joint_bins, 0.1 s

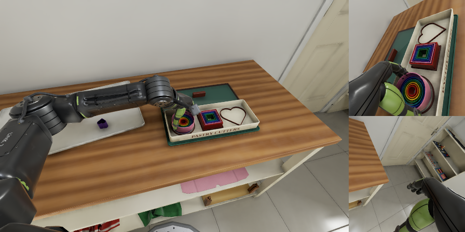R joints 80 104 -48 121 -98 91 -134, 329 -484 270, 1 0 -100, 87 -49 1, 96, tips 15 -12 123, 21 106 124, 4 106 125, -13 107 122, -28 104 102. L joints 70 34 -77 108 48 -71 50, 498 50 50, -1 0 -100, -91 42 1, 81, tips 15 1 125, 23 -95 126, 6 -94 125, -10 -43 56, -22 -42 51. Torso joints 349. Base. Head 10 48. Camera 98 12 515, 66 12 -75, 17 -98 0

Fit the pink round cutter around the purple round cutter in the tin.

128 128 128 128 128 128 128 255 128 128 128 128 128 128 128 128 128 128 128 128 128 128 128 127 128 128 128 127 129 128 175 128 128 128 128 128 128 128 128 128 128 128 128 128 128 128 128 128 128 128 128 128
